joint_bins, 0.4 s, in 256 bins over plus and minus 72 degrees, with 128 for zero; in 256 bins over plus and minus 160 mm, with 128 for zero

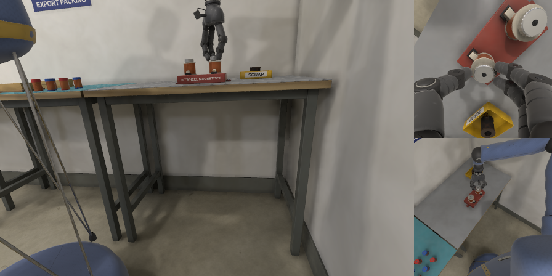R joints 111 35 -117 106 -71 12 91, 753 -191 909, 0 0 -100, 38 92 0, 39, tips 0 -31 177, 15 30 178, -15 30 178. Torso joints 630. Base. Camera 12 -720 845, 74 60 -31, 61 -79 -5

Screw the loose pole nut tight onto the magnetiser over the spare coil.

132 126 122 128 133 131 57 68 128 128 128 128 128 128 128 128 128 128 128 128 128
